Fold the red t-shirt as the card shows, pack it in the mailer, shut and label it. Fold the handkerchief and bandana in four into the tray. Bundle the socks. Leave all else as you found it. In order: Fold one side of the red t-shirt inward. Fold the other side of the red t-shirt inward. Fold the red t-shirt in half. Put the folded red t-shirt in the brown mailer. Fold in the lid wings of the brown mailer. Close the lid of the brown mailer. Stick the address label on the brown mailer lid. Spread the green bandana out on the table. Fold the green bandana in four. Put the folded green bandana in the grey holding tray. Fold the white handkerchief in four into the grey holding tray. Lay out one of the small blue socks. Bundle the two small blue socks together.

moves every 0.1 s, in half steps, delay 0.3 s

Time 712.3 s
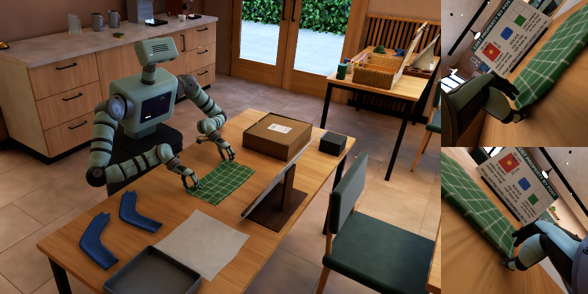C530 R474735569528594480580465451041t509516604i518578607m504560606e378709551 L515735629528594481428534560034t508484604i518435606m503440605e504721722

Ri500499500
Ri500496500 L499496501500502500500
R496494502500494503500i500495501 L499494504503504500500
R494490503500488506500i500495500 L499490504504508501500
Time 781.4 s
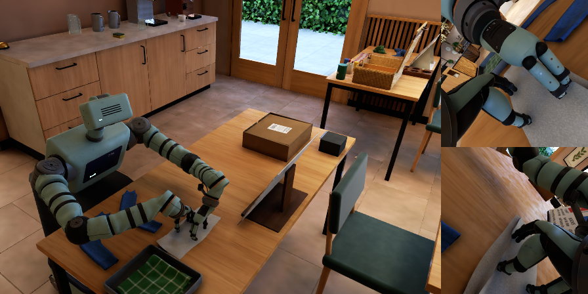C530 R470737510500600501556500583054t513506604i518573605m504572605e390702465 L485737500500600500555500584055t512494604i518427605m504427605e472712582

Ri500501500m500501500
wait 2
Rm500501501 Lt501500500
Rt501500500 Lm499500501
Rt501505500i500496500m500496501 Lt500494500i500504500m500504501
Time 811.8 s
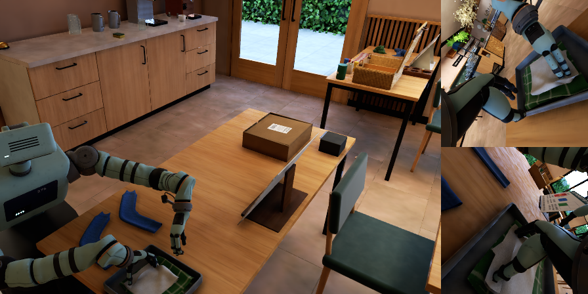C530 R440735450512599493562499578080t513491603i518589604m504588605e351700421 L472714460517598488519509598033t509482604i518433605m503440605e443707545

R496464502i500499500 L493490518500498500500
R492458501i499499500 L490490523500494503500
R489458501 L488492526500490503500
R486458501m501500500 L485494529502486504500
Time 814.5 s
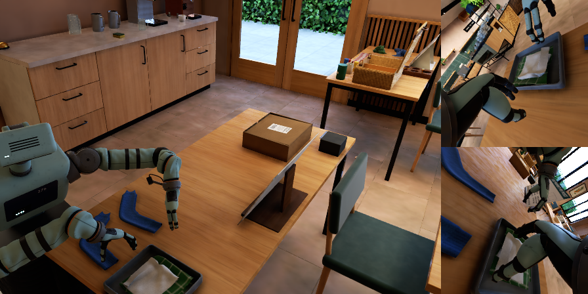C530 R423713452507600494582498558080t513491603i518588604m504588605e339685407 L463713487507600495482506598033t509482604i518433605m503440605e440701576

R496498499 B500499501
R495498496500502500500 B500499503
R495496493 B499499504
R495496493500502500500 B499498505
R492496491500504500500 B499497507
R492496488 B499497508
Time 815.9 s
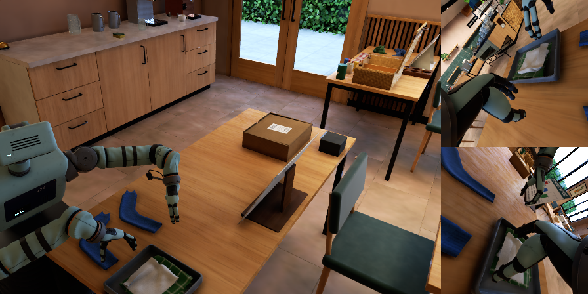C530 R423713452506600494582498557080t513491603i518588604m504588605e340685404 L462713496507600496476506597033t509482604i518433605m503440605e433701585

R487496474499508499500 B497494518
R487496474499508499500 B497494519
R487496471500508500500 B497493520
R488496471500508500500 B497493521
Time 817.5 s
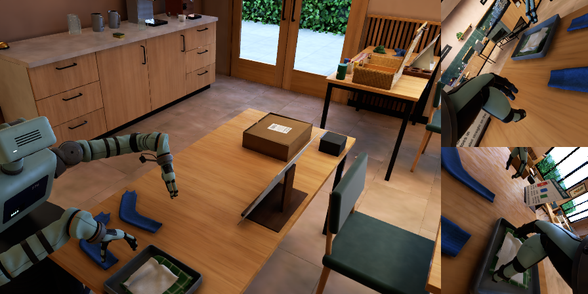C530 R423714452507600494582498558080t513491603i518588604m504588605e344683396 L455713532508600497451506587033t509482604i518433605m503440605e403701611

R487498466500510500500 B496492524
R486498467501510502500 B497492523
R485496467501508502500 B497492523
R488498468500508500500 B496492522
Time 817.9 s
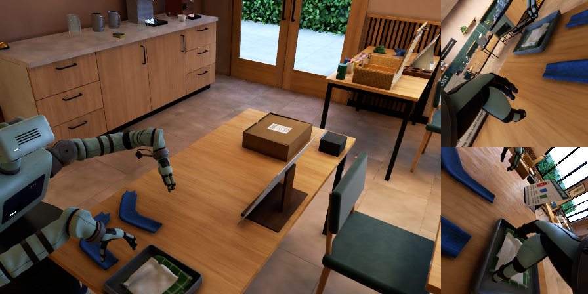C530 R423713452507600494582497558080t513491603i518588604m504588605e346683394 L450713542508600498445506583033t509482604i518433605m503440605e393701617

R487496471500508500500 B496492522
R485496469500508500500 B497493521
R488498470500508500500 B497493521
R490498472498508501500 B497493520
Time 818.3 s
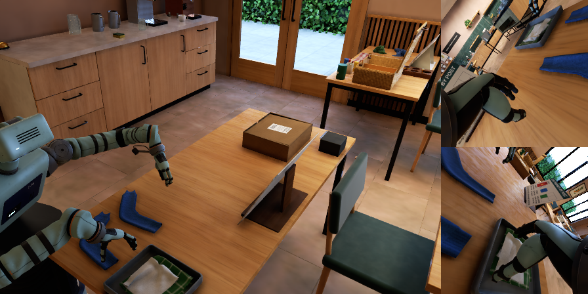C530 R423714452507600495582498558080t513491603i518588604m504588605e347682392 L446713551508600499439506579033t509482604i518433605m503440605e384701621

R488496472498508501500 B497493519
R489496474500508500500 B497494518
R490496476500508500500 B497494517
R490496480500506500500 B497494516
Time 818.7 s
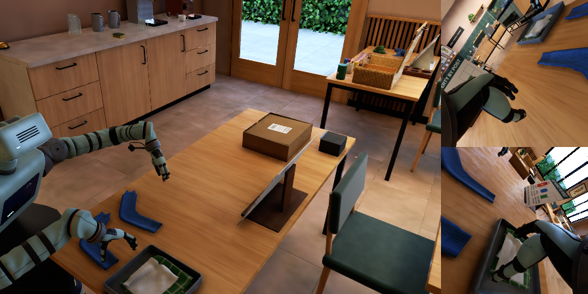C530 R423714452507600494582498558080t513491603i518588604m504588605e348681391 L442713559508600499434506575033t509482604i518433605m503440605e375701625

R490498480500506500500 B498495515
R492498479500506500500 B498495514
R493498481500504500500 B498495513
R492496484500504500500 B498496512
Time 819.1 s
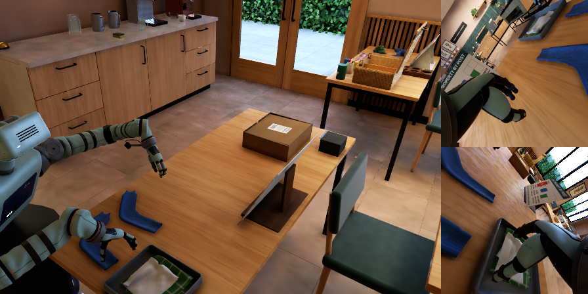C530 R423713452507600494582498558080t513491603i518588604m504588605e349681390 L437713565508600500430506572033t509482604i518433605m503440605e368701627

R492496485500504500500 B498497511
R493498487500504500500 B498497509
R495498489 B499497508
R496496491500502500500 B499498507
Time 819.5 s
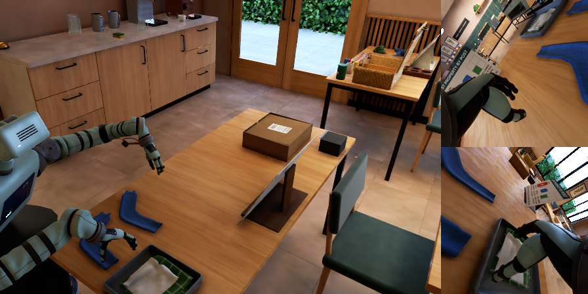C530 R423713452507600494582498558080t513491603i518588604m504588605e350680389 L434713570508600500428506569033t509482604i518433605m503440605e363701629

R496498493500502500500 B499498505
R495496495500502500500 B499498504
hold
hold
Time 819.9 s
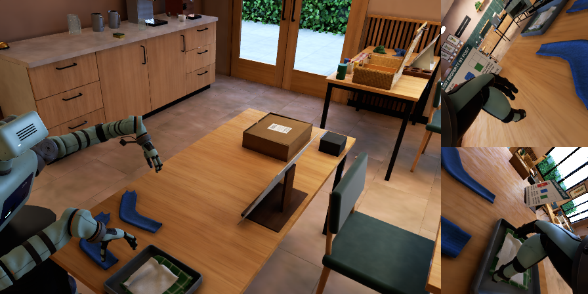C530 R423714452507600494581498558080t513491603i518588604m504588605e350680388 L432713572508600500426506567033t509482604i518433605m503440605e360701630

hold
hold
R498500500 L498498500
Re503498504 L498500500e501502494
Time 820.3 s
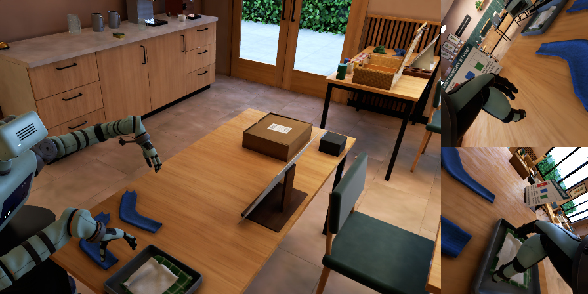C530 R423713452507600495581498558080t513491603i518588604m504588605e350680388 L432713573508600500426506567033t509482604i518433605m503440605e359701630

Re501490506 Le498498492
R498498498e499484506 Le494492491
Re498484509 Le494492489
Re498480509 L498500498e491488487
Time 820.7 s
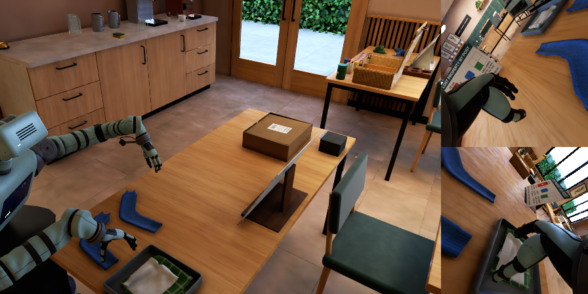C530 R423714452507600495581498558080t513491603i518588604m504588605e350678388 L432713573508600500426506567033t509482604i518433605m503440605e358700630

Re498480511 L498502498e489488486
R498500500e496478511 Le489486484
Re496476513 Le489484484
Re496478513 L498498500e489484484
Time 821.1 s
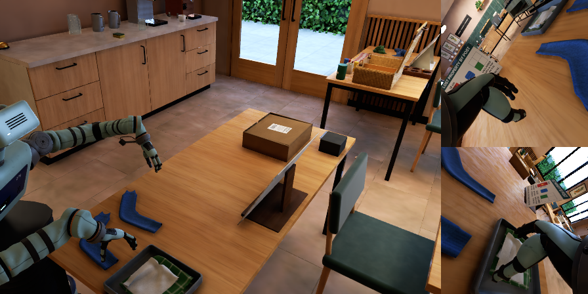C530 R423714452506600494581498558080t513491603i518588604m504588605e348673390 L432713573508600500426506567033t509482604i518433605m503440605e355697628

R498498498e496480513 Le489484484
R498496500e496482513 L498496498e491486483
Re498486511 Le493488487
R498496498e500490508 L498496500e496490491
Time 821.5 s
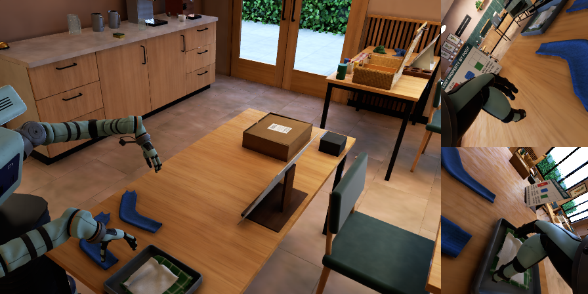C530 R423714452506600495581498558080t513491603i518588604m504588605e346667392 L432713573508600500426506567033t509482604i518433605m503440605e352692625

Re499496506 Le498494492
R498494500
hold
hold
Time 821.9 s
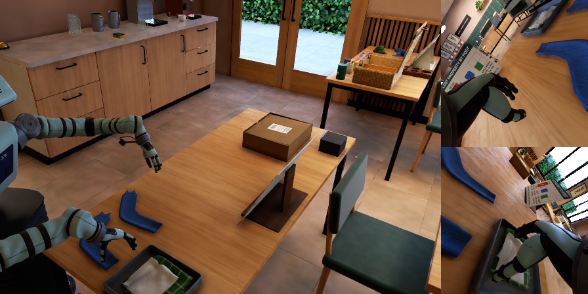C530 R423714452506600495581498558080t513491603i518588604m504588605e345664393 L432713573508600500426506567033t509482604i518433605m503440605e350690624

hold
hold
R494496501t500501501i500499501m500499500 L490494492500498500500t504506500i500501500m500494500
R491496506500498500500 L482494483500494500500t504512500i500495500m500488500
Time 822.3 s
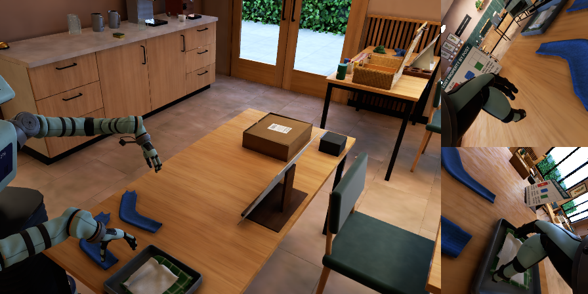C530 R423714452506600495581498558080t513491603i518588604m504588605e345664393 L432713573508600500426506567033t509482604i518433605m503440605e350690624

R487498509500496502500 L475496474500490500500t503517500i500490500m500484500
R484498511502496502500 L469498465498488502500t501518500i500485500m500483500
R482500514502494502500 L464500460498486502500t500515500i500490501m501486500
R483500516502494502500 L461500457498484502500i500492500
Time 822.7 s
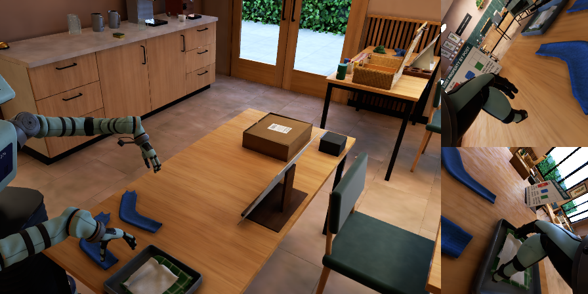C530 R422714453506600495581498559080t513492604i518587605m504587605e345664393 L429713570508600501424506564046t512489604i518430605m503432606e349690624

R483502516502494502500 L461500457498484502500
R482502514500494502500 L461502457500484502500
R482504514500496502500 L461502457498484502500
R484504513502496502500 L461504455498486502500
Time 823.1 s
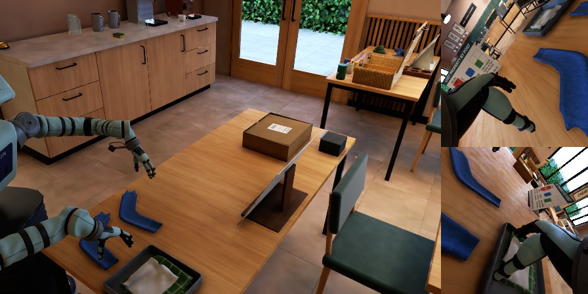C530 R419715456505600496578498562080t513492604i518587605m504587605e345665393 L422713561507600501417505555078t512507604i518416606m504416606e349690624

R484506513502494502500 L461504455498486502500
R484506513500494502500 L463504456498486502500e515518475
R486506513500496502500 L463506458498486502500
R486508513502496502500 L461506459500484502500
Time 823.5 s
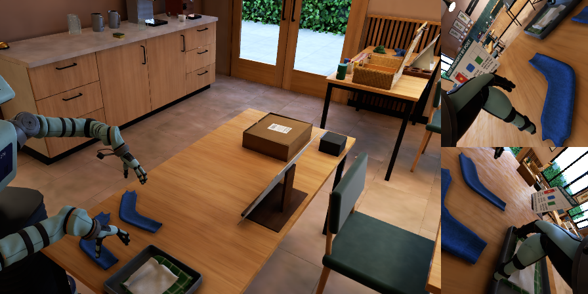C530 R415716459504600497576499565080t513492604i518587605m504587605e345666393 L413715551505600501410504544079t512507604i518415605m504415606e351692621

R486508513502494502500 L461508457500484502500
R488508513 L461508457498486502500
R488510511500496502500 L463510458498486502500
R488512511500496502500 L463514458498486502500
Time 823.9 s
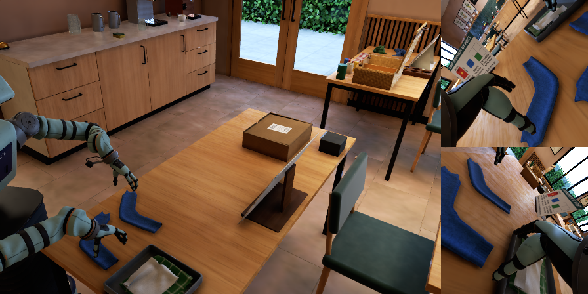C530 R413719462503600499573499568080t513492604i518587605m504587605e345667393 L405717542504600501406503533079t512507604i518415605m504415606e355695615

R490512510500496502500 L463516458500486502500
R490514510502496502500 L464516460500486502500
R491514508 L466516464498488502500
R491512508500498500500 L469516467498490502500
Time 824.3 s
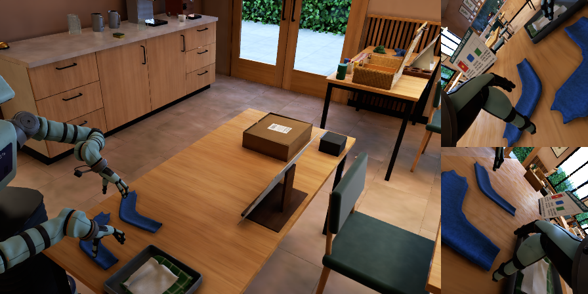C530 R410722464501600499571500570080t513492604i518587605m504587605e345669394 L397721532502600500403502522079t512507604i518415605m504415606e360699607

R493510507500496500500 L475512474500492502500
R495506505 L482508483500494502500
L490502492
hold
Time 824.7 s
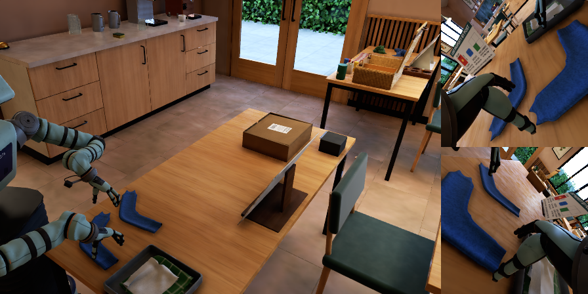C530 R409725466501600500569500572080t513492604i518587605m504587605e345671394 L390725524501600500401501514079t512507604i518415605m504415606e362703598

hold
hold
hold
L498498502
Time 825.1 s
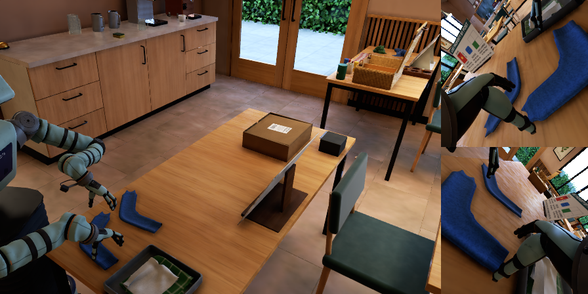C530 R409726466501600500569500573080t513492604i518587605m504587605e345671394 L389726523500600500401500512079t512507604i518415605m504415606e362704597

R499496504 L499498504
hold
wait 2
R498502500 L498502498
R496508501500498500500 L497508496
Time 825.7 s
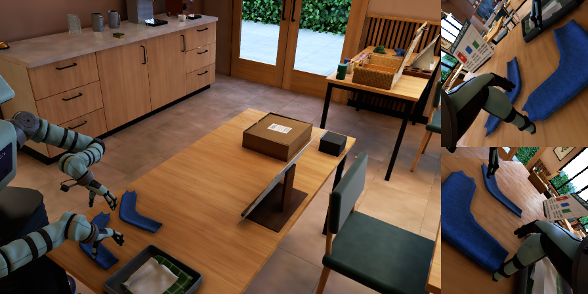C530 R409726467501600500569500573080t513492604i518587605m504587605e346671394 L389726523500600500401500512079t512507604i518415605m504415606e362704597

R496514501500496502500 L497514494
R496520499500496502500 L496520493498502500500
R496522501 L496522493
R496524501500498500500 L497522494
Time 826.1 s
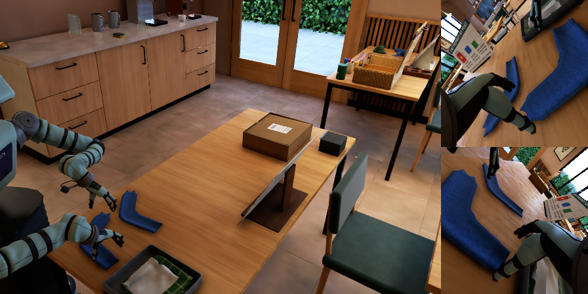C530 R408729467500600500568500574080t513492604i518587605m504587605e346673395 L389729522500600500401500512079t512507604i518415605m504415606e361705597

R496524501 L498524498
R496522501 L498524500
R498518500 L498516500
R498510500 L498510500
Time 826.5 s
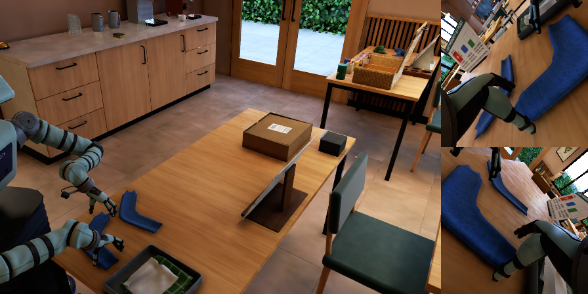C530 R408735467499600500566500575080t513492604i518587605m504587605e345676395 L388735521500600500401500513079t512507604i518415605m504415606e359708597

R498502502
hold
R498498500
hold
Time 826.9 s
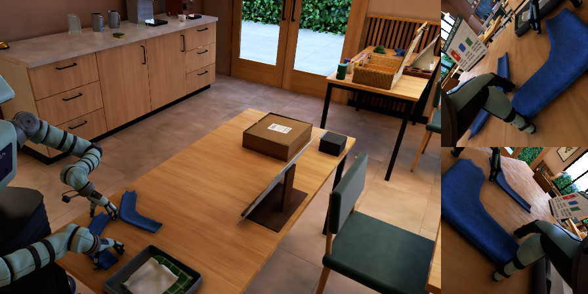C530 R408738467499600500566500575080t513492604i518587605m504587605e345678396 L388738521500600500401500513079t512507604i518415605m504415606e358709597

Rt500504500i500497500m500498500 Lt500497500i500502500m500502500
R498496500t500510500i500492500m500492500 Lt500491500i500508500m500508500
Rt500513500i500488500m500488500 Lt500488500i500511500m500511500
Rt500512500i500489500m500488500 Lt500489500i500511500m500511500
Rt500512500i500488500m500488500 Lt500489500i500510500m500512500
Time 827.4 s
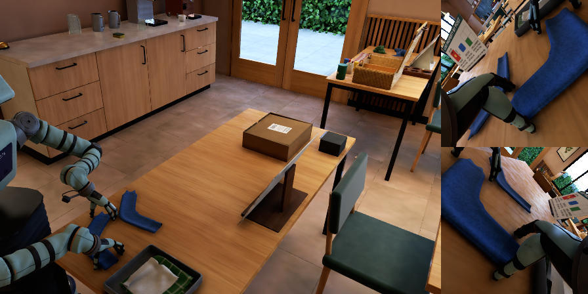C530 R408738467499600500567500575074t513497605i517582605m504585605e345678396 L388738521500600500401500513072t513503605i518419606m504418606e358709597

Rt500514500i500488500m500488500 Lt500488500i500511500m499512500
Rt500513500i500489500m500488500 Lt500489500i500511500m499512500
Rt500511500i500489500m500488500 Lt500490500i500512500m500512500
Rt500504499i500495499m500498499 Lt500492500i500506500m500506500
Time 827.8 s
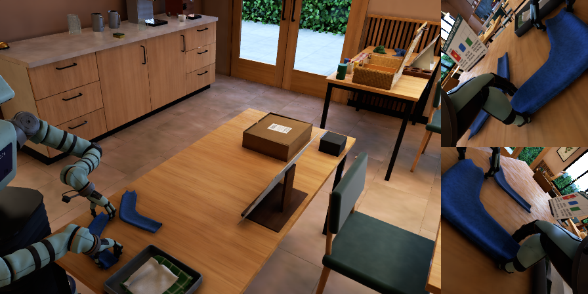C530 R408738467499600500567500575043t513512605i517567605m504569605e345678395 L388738521500600500401500513044t513489605i518433606m504432606e358709597

Rt501518495i500486497m500493498 Lt500496500i500505500m500504500
Rt503530487i499479492m500489496 Lt500500499i500503499m500502499
Rt503530486i499480492m500488496 Lt501488497i500511497m500506498
Rt502518492i500487495m500492498 Lt502479493i499516495m500509497
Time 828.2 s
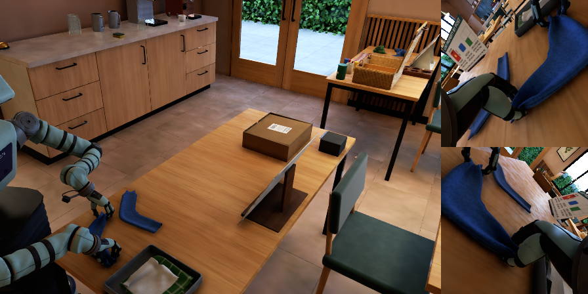C530 R408738467499600500567500575013t513529602i517552604m504558604e345678395 L388738521500600500401500513023t513479605i518443606m503443606e358709597

Rt502512495i501490497m500497500 Lt502481494
Rt501507498i501493499m500499501 Lt501493498i500505499m500504499
Rt500503499i500495499m500499501 Lt500499500i500502500m500501501
Rt500501501i500496500 Lt500501501i501501501
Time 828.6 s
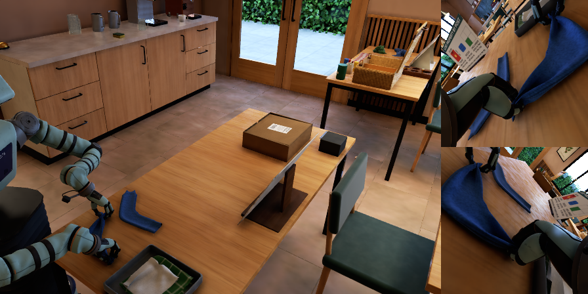C530 R408738467499600500567500575002t514535601i517549603m504551603e345678395 L388738521500600500401500513002t513467601i517454603m503451603e358709597

Rt500499501i500498500m500500501 Lt500502501i500500501m500500501
Rt499498501 Lt500502501
Ri500499500 Lt500502501
Rt499498501 Lt500502501
Rt500498501i500500501 Li500499501
Rt500498501 Lt500501501m500500501
hold
Lm500501500
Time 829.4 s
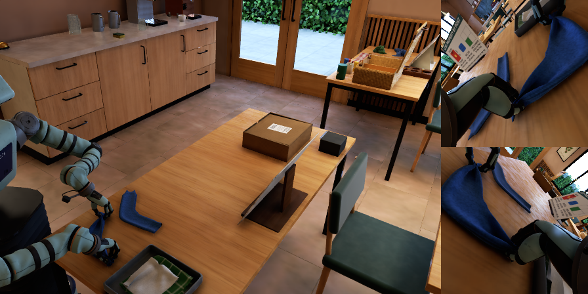C530 R408738467499600500567500575008t513529604i518549606m504551605e345678395 L388738521500600500401500513007t513472604i517453605m503451605e358709597

Li500501500
Lm500502500
hold
Lt500499500
hold
hold
Lm500501500
Li501501500
hold
Lt500499500i500501500
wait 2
R498490500 L498492502i500501500m500501500
R498484502 L498484502
R498476502 L498476500t500499500
